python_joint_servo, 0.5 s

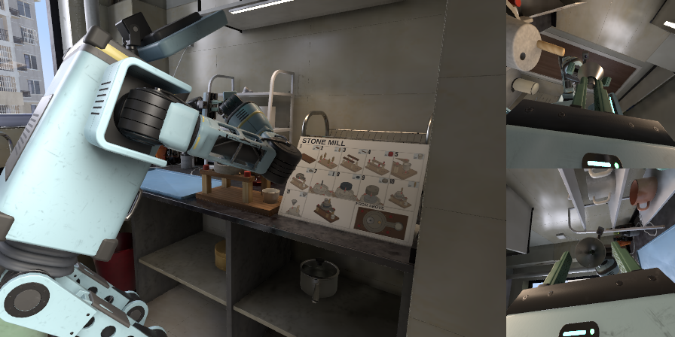R joints 97 15 -62 110 -153 35 128, 533 141 375, 49 87 4, 7 0 -100, 74. L joints 92 54 -45 91 153 -65 -149, 536 194 376, 0 -100 0, 10 0 99, 14. Torso joints 374. Base. Camera -155 -873 363, 62 76 -19, 78 -63 1
right.servo_j([1.694, 0.265, -1.073, 1.914, -2.671, 0.604, 2.235])
right.gripper.move(0.074)
left.servo_j([1.611, 0.944, -0.778, 1.591, 2.666, -1.131, -2.608])
left.gripper.move(0.014)
torso.move(0.374)
base.move(0.000, 0.000, 0.000)

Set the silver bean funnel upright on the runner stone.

right.servo_j([1.699, 0.238, -1.075, 1.879, -2.671, 0.596, 2.225])
left.servo_j([1.611, 0.944, -0.779, 1.591, 2.668, -1.130, -2.610])
left.gripper.move(0.009)
